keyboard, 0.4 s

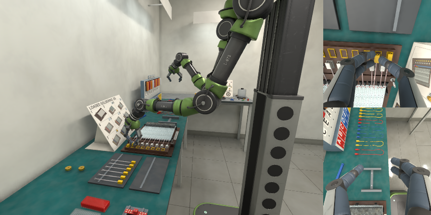R 117 111 1475, 14 78 61, 99 -7 -14, 62, tips 0 -40 146, 12 39 146, -12 39 147. L -165 424 894, 0 100 0, -97 0 24, 7, tips 0 12 145, 12 -12 147, -12 -12 147. Base. Camera 481, 0 24 97, 100 0 0

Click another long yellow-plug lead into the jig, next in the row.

L> a2 f6 w1 q2 x7
